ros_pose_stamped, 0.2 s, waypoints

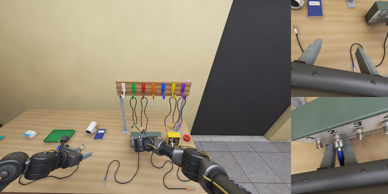R 655 58 50, 59 13 -80, -1 -98 -18, 18. L 492 348 209, 67 -23 -71, -33 -95 0, 75. Base. Head 0 31. Camera 141 0 787, 85 0 -52, 0 -100 0
right_pose: {position: {x: 0.6553, y: 0.0584, z: 0.0503}, orientation: {x: -0.948, y: 0.033, z: -0.307, w: 0.082}}
right_gripper: {position: 0.0179}
left_pose: {position: {x: 0.4923, y: 0.3476, z: 0.2087}, orientation: {x: 0.911, y: -0.152, z: 0.378, w: 0.064}}
left_gripper: {position: 0.0748}
base: {forward: 0.0000, left: 0.0000, turn_left: 0.000}
head: {pan: -0.001, tilt: 0.549}

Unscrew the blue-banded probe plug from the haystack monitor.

right_pose: {position: {x: 0.6557, y: 0.0586, z: 0.0712}, orientation: {x: -0.948, y: 0.033, z: -0.307, w: 0.080}}
left_pose: {position: {x: 0.4920, y: 0.3479, z: 0.2087}, orientation: {x: 0.911, y: -0.153, z: 0.378, w: 0.065}}
base: {forward: 0.0000, left: 0.0000, turn_left: -0.001}
head: {pan: -0.004, tilt: 0.551}
